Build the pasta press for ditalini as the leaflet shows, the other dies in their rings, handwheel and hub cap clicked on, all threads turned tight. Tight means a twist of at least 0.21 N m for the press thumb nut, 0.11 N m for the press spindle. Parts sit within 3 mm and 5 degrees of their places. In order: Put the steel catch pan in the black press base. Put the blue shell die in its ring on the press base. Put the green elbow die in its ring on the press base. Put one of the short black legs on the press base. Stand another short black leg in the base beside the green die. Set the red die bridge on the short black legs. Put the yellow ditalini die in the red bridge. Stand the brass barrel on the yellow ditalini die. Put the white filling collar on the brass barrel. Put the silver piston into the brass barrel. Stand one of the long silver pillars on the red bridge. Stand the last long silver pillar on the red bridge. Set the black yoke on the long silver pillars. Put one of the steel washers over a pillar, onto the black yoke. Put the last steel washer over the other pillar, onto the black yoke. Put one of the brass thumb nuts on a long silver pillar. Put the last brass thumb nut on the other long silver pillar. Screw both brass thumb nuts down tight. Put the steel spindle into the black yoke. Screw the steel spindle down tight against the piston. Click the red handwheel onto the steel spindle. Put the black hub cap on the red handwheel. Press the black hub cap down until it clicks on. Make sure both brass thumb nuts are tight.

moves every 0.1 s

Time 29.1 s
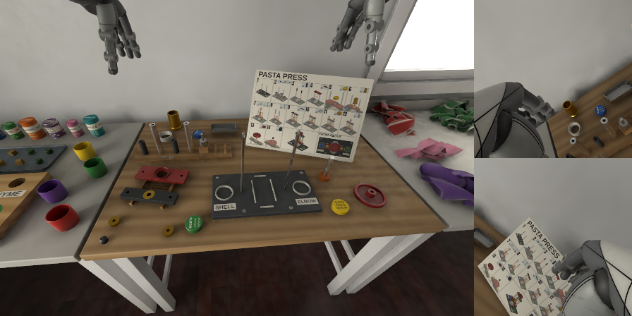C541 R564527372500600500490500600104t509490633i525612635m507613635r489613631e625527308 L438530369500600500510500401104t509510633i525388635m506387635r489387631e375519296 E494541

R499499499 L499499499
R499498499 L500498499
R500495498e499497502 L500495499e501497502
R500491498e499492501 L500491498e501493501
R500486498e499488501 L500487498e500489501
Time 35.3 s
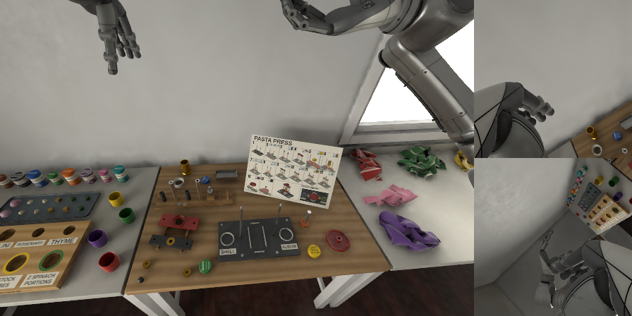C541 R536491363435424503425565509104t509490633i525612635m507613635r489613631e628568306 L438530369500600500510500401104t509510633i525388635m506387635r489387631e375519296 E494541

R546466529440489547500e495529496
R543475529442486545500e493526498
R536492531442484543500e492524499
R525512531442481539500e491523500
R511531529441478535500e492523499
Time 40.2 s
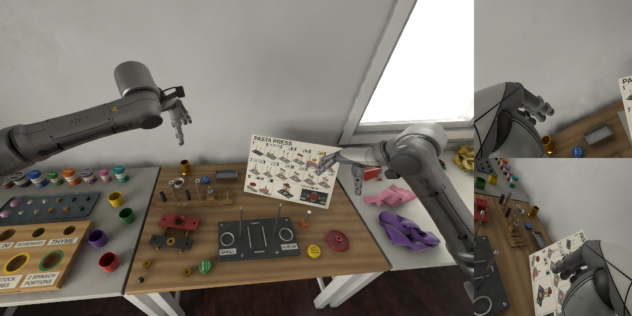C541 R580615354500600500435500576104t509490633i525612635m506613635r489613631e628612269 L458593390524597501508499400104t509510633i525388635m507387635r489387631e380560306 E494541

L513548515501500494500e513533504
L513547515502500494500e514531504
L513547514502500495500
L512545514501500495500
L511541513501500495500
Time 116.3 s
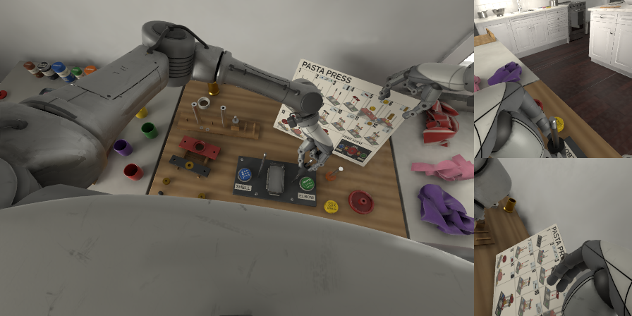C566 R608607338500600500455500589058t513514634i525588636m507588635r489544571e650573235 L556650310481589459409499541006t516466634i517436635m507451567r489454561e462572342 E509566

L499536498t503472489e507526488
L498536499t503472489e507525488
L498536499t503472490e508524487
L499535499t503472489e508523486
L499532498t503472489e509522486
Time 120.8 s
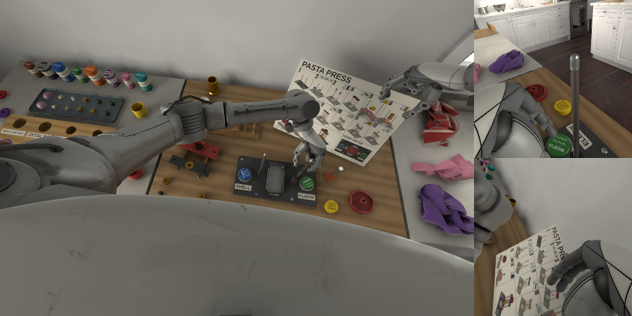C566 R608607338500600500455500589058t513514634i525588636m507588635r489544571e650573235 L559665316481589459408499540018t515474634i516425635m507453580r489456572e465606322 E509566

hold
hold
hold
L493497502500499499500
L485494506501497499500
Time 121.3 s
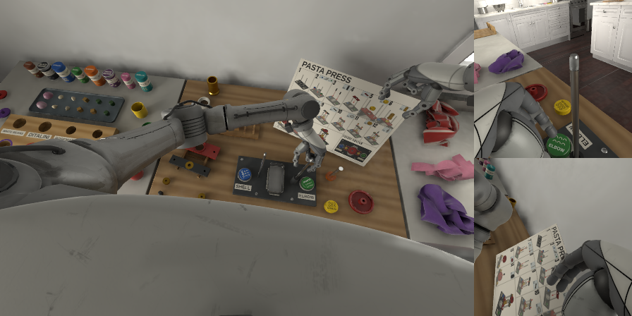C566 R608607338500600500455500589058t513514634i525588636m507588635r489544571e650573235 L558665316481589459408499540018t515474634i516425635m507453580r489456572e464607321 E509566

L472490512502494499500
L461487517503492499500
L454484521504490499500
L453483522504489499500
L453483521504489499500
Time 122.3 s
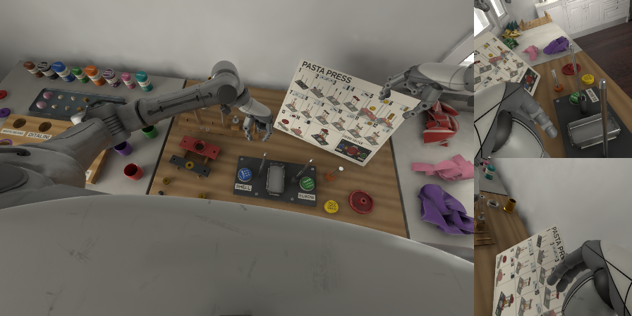C566 R608607338500600500455500589058t513514634i525588636m507588635r489544571e651573235 L515648337499595470400499500018t515474634i516425635m507453580r489456572e410606319 E509566

L452479516506484501500e455492481
L452478515506484501500
L452478514505485501500
L452478514505487501500
L452478514504488501500
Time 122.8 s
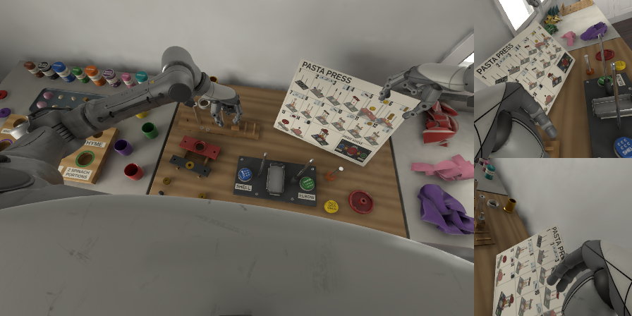C566 R608607338500600500455500589058t513514634i525588636m507588635r489544571e651573235 L490637346505598481404500472018t515474634i516425635m507453580r489456572e387600309 E509566

L452478513504489501500
L452478512503491501500
L452478512503492501500
L452478511503492502500
L452478511503491502500
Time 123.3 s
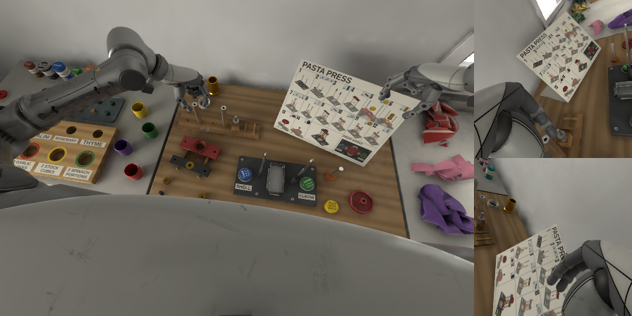C566 R608607338500600500455500589058t513514634i525588636m507588635r489544571e651573235 L465625354506599489411500455018t515474634i516425635m507453580r489456572e368586298 E509566

L453477512503490502500e476474481
L453478512503489503500
L453479512503489503500
L453479513504488503500
L454480512504488503500
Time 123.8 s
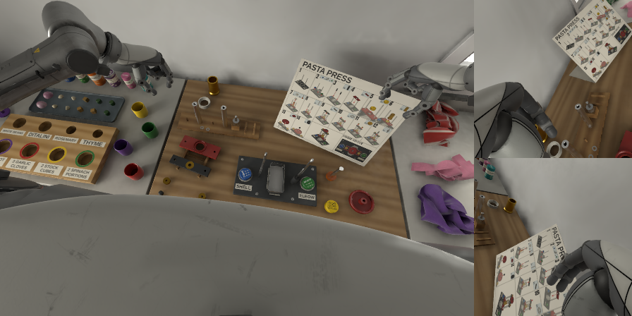C566 R608607338500600500455500589058t513514634i525588636m507588635r489544571e651573235 L439613361504600496422500438018t515474634i516425635m507453580r489456572e356570286 E509566

L459481510504488503500
L469486508503491503500
L481491505501495502500
L491495502501498501500
hold
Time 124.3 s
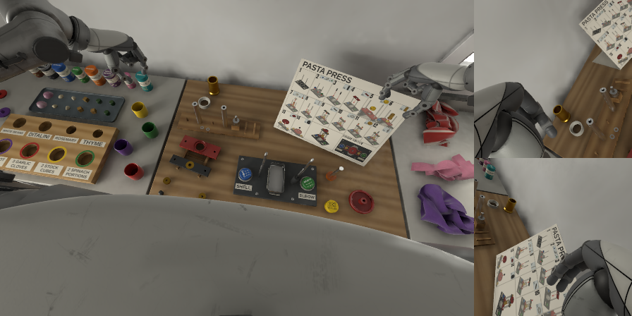C566 R608607338500600500455500589058t513514634i525588636m507588635r489544571e651573236 L425607366501600500431501428018t515474634i516425635m507453580r489456572e351561280 E509566

hold
hold
hold
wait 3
B498500500
B492500500
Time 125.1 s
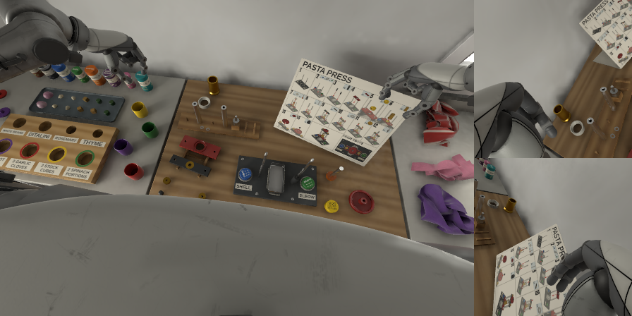C566 R608607338500600500455500589058t513514634i525588636m507588635r489544571e651573235 L425607366500600501431501428018t515474634i516425635m507453580r489456572e351561279 E509566

L500499497 B484500500
B476500500
B467500500
B459500500
B452500500
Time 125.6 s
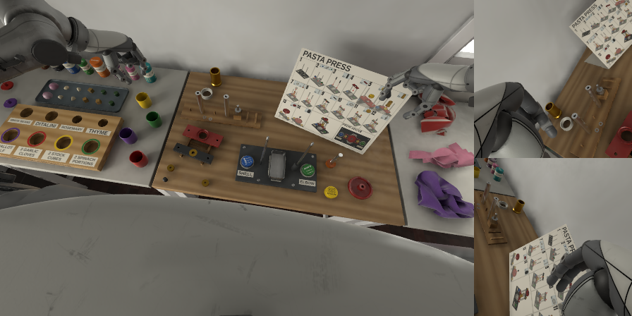C566 R608607337500600500455500589058t513514634i525588636m507588635r489544571e652573237 L425607365500600501431501428018t515474634i516425635m507453580r489456572e351560281 E509566

B447500500
B441500500
B437500500
B433500500
B431500500
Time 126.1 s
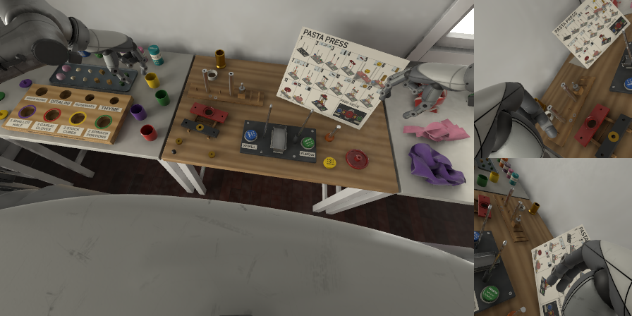C566 R608607338500600500455500589058t513514634i525588636m507588635r489544571e652573239 L425607365500600501431501428018t515474634i516425635m507453580r489456572e352560283 E509566

B429500500
B428500500
B429500500
B431500500
B434500500
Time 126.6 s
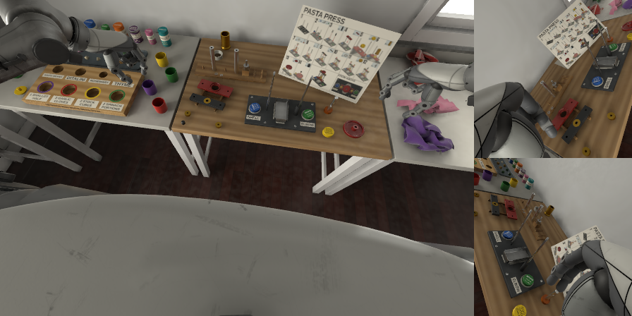C566 R608607338500600500455500589058t513514634i525588636m507588635r489544571e652573240 L425607366500600501431501428018t515474634i516425635m507453580r489456572e352561284 E509566

B438500500
B442500500
B447500500
B454500499
B461500499
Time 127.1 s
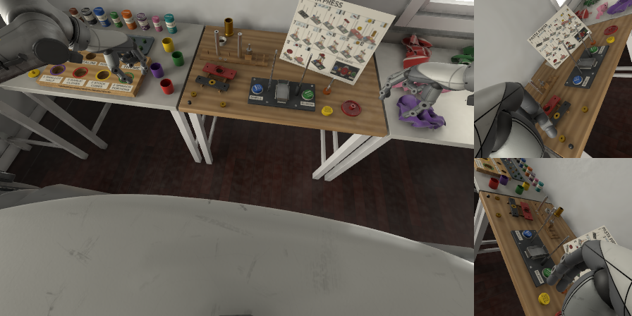C566 R608607339500600500455500589058t513514634i525588636m507588635r489544571e652573239 L425607366500600501431501428018t515474634i516425635m507453580r489456572e352561283 E509566

B468500500
B476500501
B485500500
hold
hold
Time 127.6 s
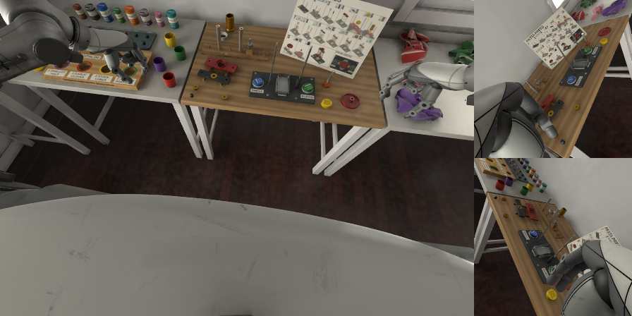C566 R608607339500600500455500589058t513514634i525588636m507588635r489544571e651574237 L425607366500600501431501428018t515474634i516425635m507453580r489456572e352561281 E509566

hold
hold
hold
hold
hold
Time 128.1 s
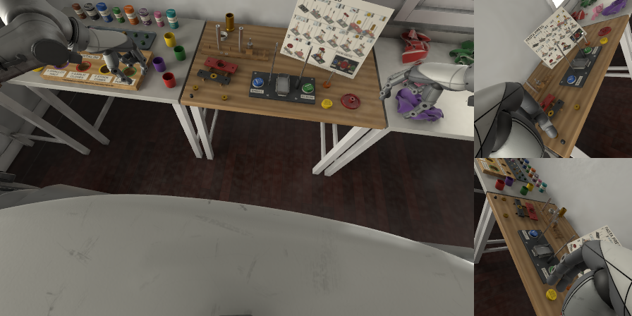C566 R608607338500600500455500589058t513514634i525588636m507588635r489544571e651573236 L425607366500600501431501428018t515474634i516425635m507453580r489456572e351561280 E509566

hold
hold
hold
L502499498500502500500
L504499497500506500500
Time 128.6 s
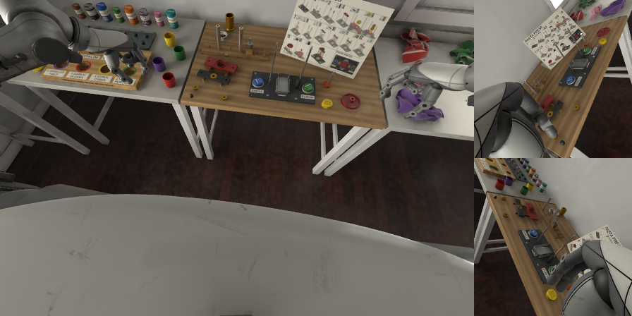C566 R608607338500600500455500589058t513514634i525588636m507588635r489544571e651573235 L426607365500600501429501429018t515474634i516425635m507453580r489456572e351561280 E509566

L508500497500511500500
L512501497500514500500
L514501497500517500500
L515500497500518500500
L515500496500519500500
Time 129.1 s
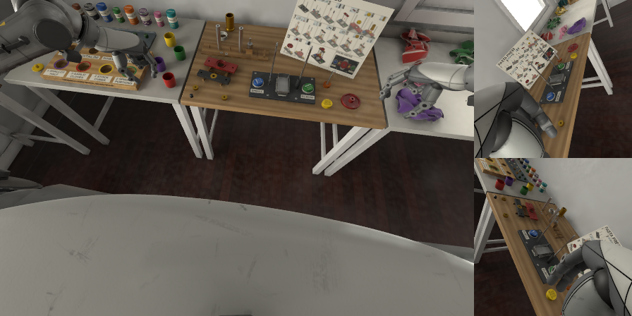C566 R608607338500600500455500589058t513514634i525588636m507588635r489544571e651573235 L433608364500600501412501453018t515474634i516425635m507453580r489456572e353562285 E509566

L515501496500519500500
L515501497500518500500
L515501497500518500500
L515501496499518500500
L515501496499519500500
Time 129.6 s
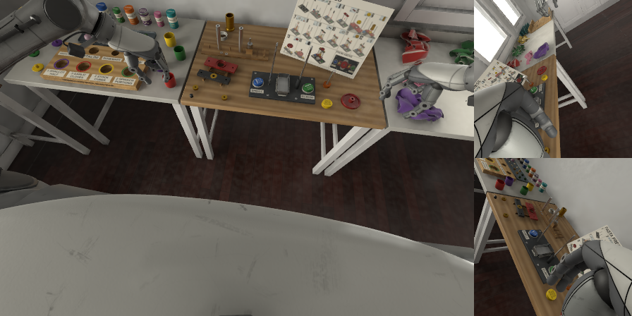C566 R608607338500600500455500589058t513514634i525588636m507588635r489544571e651573235 L441608363500600500401500486018t515474634i516425635m507453580r489456572e359566295 E509566

L515500497500519500500
L515500497500518500500
L515500497500518500500
L515501496500518500500
L515501496500518500500
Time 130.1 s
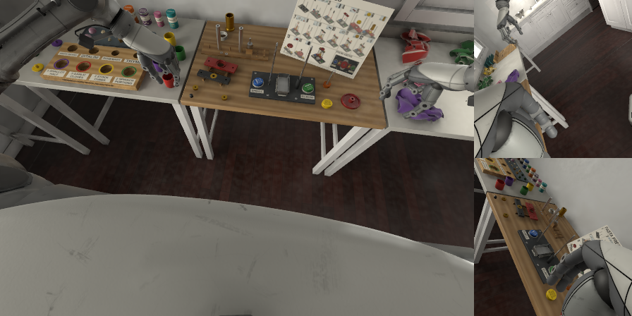C566 R608607338500600500455500589058t513514634i525588636m507588635r489544571e651573235 L449609362500600500402500520018t515474634i516425635m507453580r489456572e366571305 E509566

L515501497500519500500
L515500497500519500500
L515501497500518500500
L515501496500518500500
L515501496500518500500
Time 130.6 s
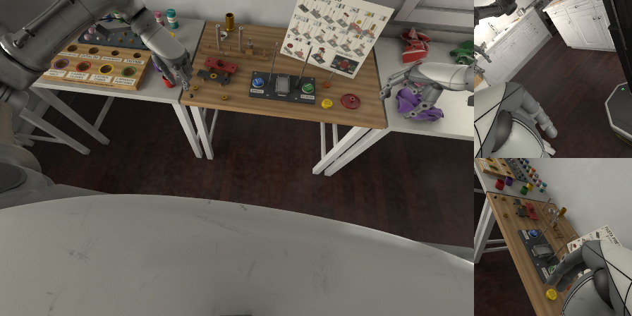C566 R608607338500600500455500589058t513514634i525588636m507588635r489544571e651573235 L457610360501600500415500553018t515474634i516425635m507453580r489456572e376574315 E509566

L515500496500518500500
L515501497500519501500
L515501497500519501500
L515501497500518500500
L515500496500518500500
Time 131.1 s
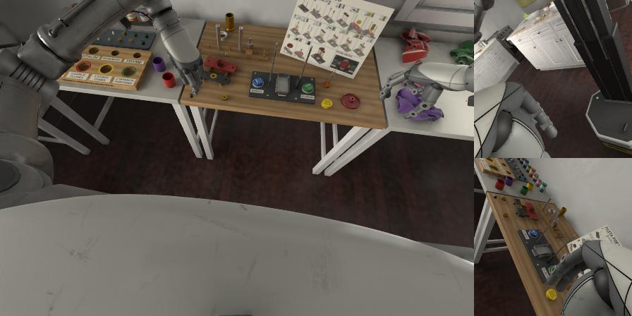C566 R608607338500600500455500589058t513514634i525588636m507588635r489544571e651573235 L466611359500600500438500578018t515474634i516425635m507453580r489456572e387575325 E509566

L514501496500518500500e522494518
L514500497500518500500e519486518
L512500497500516500500e517484517
L509500497500512500500e514487513
L505500498500507500500e509491508
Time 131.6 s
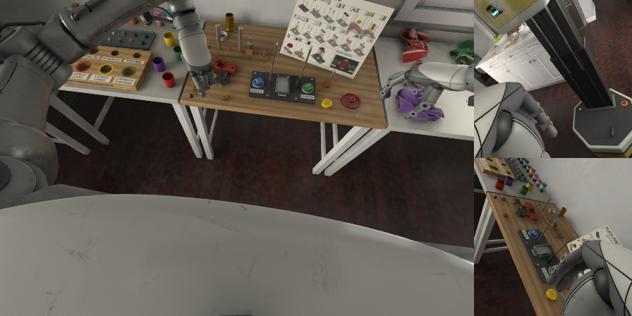C566 R608607338500600500455500589058t513514634i525588636m507588635r489544571e651573235 L472612358500600500462500593018t515474634i516425635m507453580r489456572e396570333 E509566

L502499499500503500500e505495504
hold
hold
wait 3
L498499499
hold
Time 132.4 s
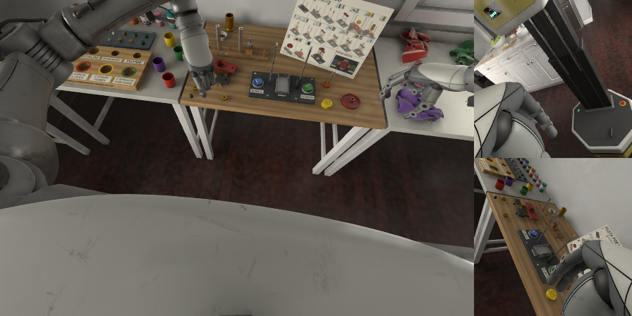C566 R608607338500600500455500589058t513514634i525588636m507588635r489544571e651573235 L473612358500600500464500593018t515474634i516425635m507453580r489456572e397568334 E509566

hold
hold
R499500499 L499500499
R499502499e500504503 L499503499e501503501
R499505499e500508503 L499506499e501507501
R499508499e500511503 L499509499e502511501
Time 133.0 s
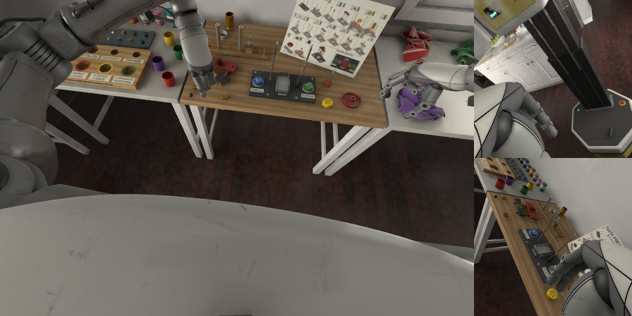C566 R608607338500600500455500589058t513514634i525588636m507588635r489544571e651572235 L473612358500600500463500593018t515474634i516425635m507453580r489456572e397568334 E509566

R499511499e499514503 L499512499e502513501
R499515498e499517502 L499515499e502516501
R499518498e499520502 L499518499e502519501
R499521499e499522503 L499521499e502522500
R499523499e499523503 L499524499e502523500
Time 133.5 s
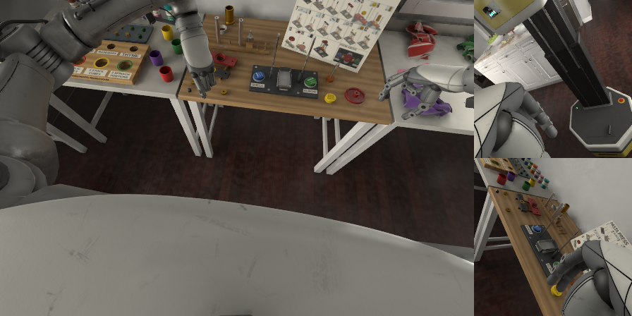C566 R608608338500600500455500589058t513514634i525588636m507588635r489544571e651573235 L473613358500600500463500593018t515474634i516425635m507453580r489456572e397568334 E509566

R499522499e499523502 L499523499e501522500
R499519499e500522503 L499520499e501521501
R499520499e500522503 L498520499e501522501
R499522499e499524503 L498522498e501524500
R499520499e499522503 L499520499e502521501
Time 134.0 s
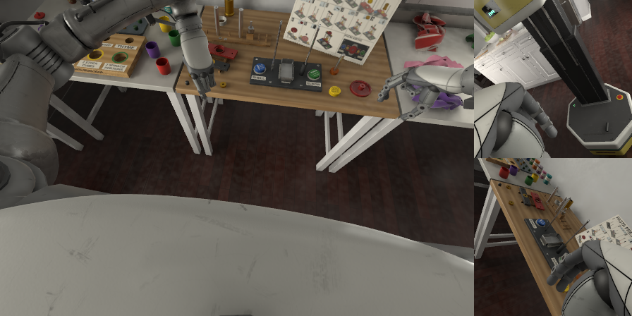C566 R608609338500600500455500589058t513514634i525588636m507588635r489544571e651573235 L472614358500600500464500593018t515474634i516425635m507453580r489456572e397568334 E509566

R499518499e500521503 L500519499e502520501
R499519499e500522503 L499520499e502521501
R499521499e499523503 L499521499e501522501
R499519499e500522503 L499520499e501521501
R499520499e500523503 L499520499e502522501
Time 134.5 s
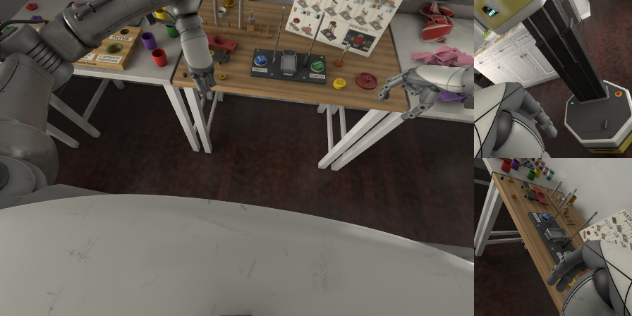C566 R608608338500600500455500589058t513514634i525588636m507588635r489544571e651573235 L473613358500600500463500593018t515474634i516425635m507453580r489456572e397568334 E509566

R499521499e499523503 L499521499e502523500
R499519499e499521502 L499519499e502521500
R499518499e500519502 L499518499e501519501
R499518499e500520503 L499519499e501520501
R499520499e499523502 L499521499e501522501
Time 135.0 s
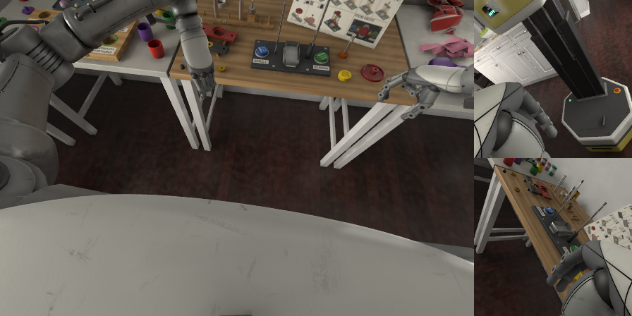C566 R608608338500600500455500589058t513514634i525588636m507588635r489544571e651573235 L472613358500600500463500593018t515474634i516425635m507453580r489456572e397568334 E509566

R499520499e499523502 L499521499e502522501
R499520499e500522502 L499520499e502521501
R499519499e500521503 L499519499e501521501
R499520499e500522502 L499521499e501522501
R499521499e499524502 L499522499e502523500
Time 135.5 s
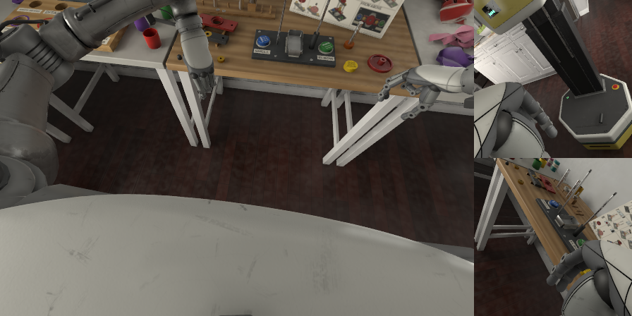C566 R608608338500600500455500589058t513514634i525588636m507588635r489544571e651573235 L472614358500600500463500593018t515474634i516425635m507453580r489456572e397568334 E509566

R499519499e499522502 L499519499e502521501
R499518499e500520502 L499517499e502520501
R499519499e500521502 L499520499e501521501
R499521499e500523502 L500522499e502522501
R499521499e500523502 L499522499e502522501
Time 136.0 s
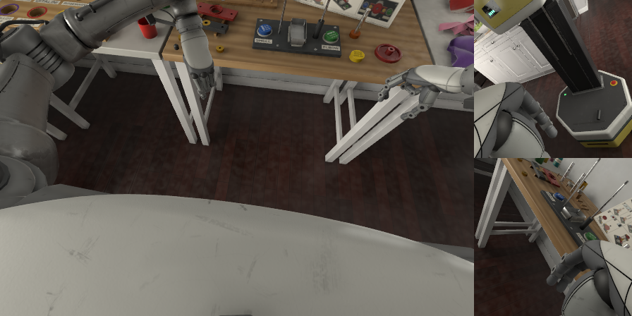C566 R608609338500600500455500589058t513514634i525588636m507588635r489544571e651573235 L473614358500600500464500593018t515474634i516425635m507453580r489456572e397568334 E509566

R500521499e500523502 L499521499e501522500
R500520499e500523502 L499520499e501522501
R499521499e499523502 L499521499e502523501
R499520499e499522502 L499521499e502522500
R499517499e500520502 L500518499e502519501
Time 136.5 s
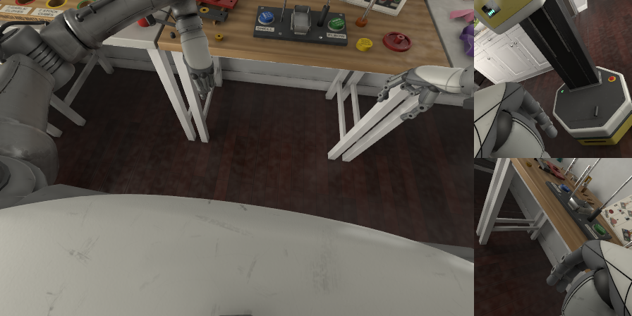C566 R608609338500600500455500589058t513514634i525588636m507588635r489544571e651573235 L472614358500600500464500593018t515474634i516425635m507453580r489456572e397568334 E509566

R499518499e500521502 L500519499e502520501
R499520499e500522502 L499520499e501522501
R499520499e500522502 L499520500e501522501
R499521499e500523502 L499521500e501523501
R499521499e500523502 L499521499e501523501
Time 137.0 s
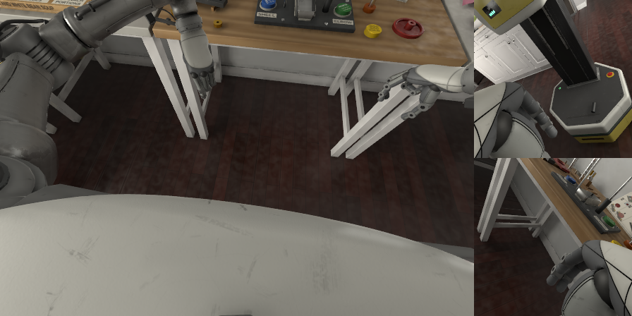C566 R608608338500600500455500589058t513514634i525588636m507588635r489544571e651573235 L473613358500600500463500593018t515474634i516425635m507453580r489456572e397568334 E509566

R500519500e500522503 L499519499e501522501
R500515500e500520503 L499516499e501520501
R499512499e500516503 L500513499e501516501
R499509499e500512502 L500509499e502511501
R499506499e499508502 L499506500e501507501
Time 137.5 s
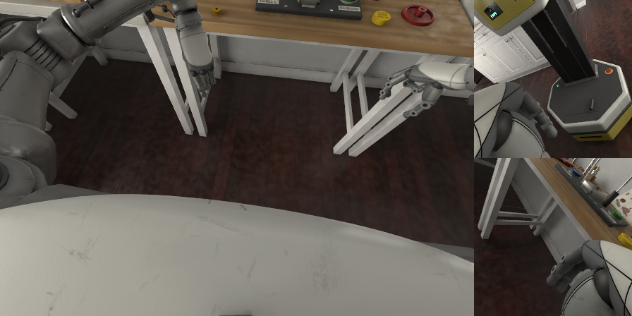C566 R608607338500600500455500589058t513514634i525588636m507588635r489544571e651573236 L473611358500600500464500593018t515474634i516425635m507453580r489456572e397568334 E509566

L499503500
hold
hold
hold
L499506494501499499500t500501500
L499513488501497498500
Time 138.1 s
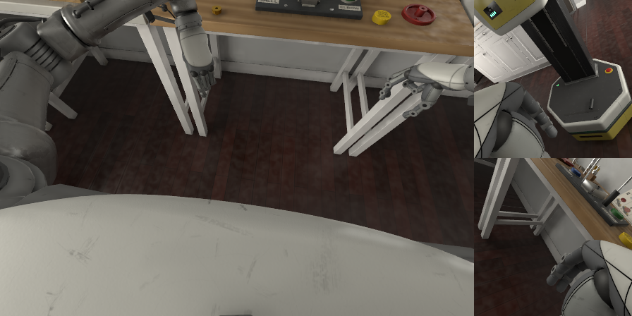C566 R608607338500600500455500589058t513514634i525588636m507588635r489544571e651573236 L472613358500600500463500593018t515474634i516425635m507453580r489456572e396569334 E509566

L499523479502493497500
L499532471503490496500
L499538467503489496500
L499540464503488495500
L499541464504488495500
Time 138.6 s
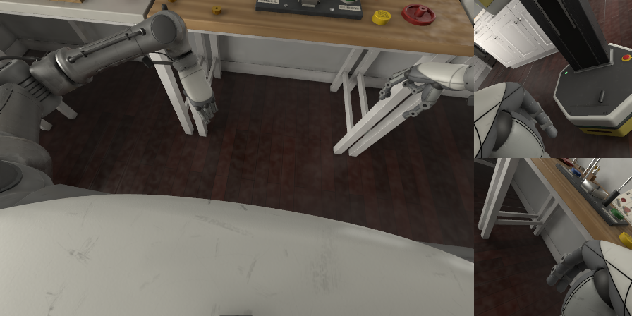C566 R608607338500600500455500589058t513514634i525588636m507588635r489544571e651573236 L473630343506600505447498585019t514474634i516425635m507453580r489456572e385580321 E509566

L499541463504488495500
L499541463503488495500
L500540463503488495500
L500539463504489495500
L500538462504489495500
